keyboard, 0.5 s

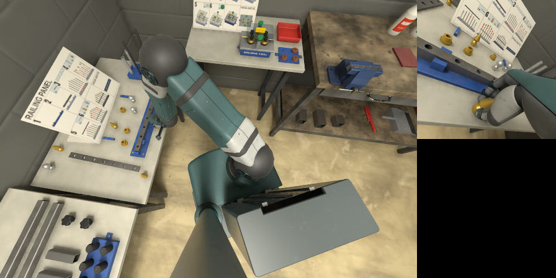R -282 783 380, -5 100 4, -82 -6 57, 13, tips 15 31 124, 24 57 125, 6 60 125. Base. Camera 814, 0 93 36, 100 0 0

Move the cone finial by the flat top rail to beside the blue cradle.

> f1 z33 thumb 0 -16 0 index 0 22 -1 middle 0 18 0
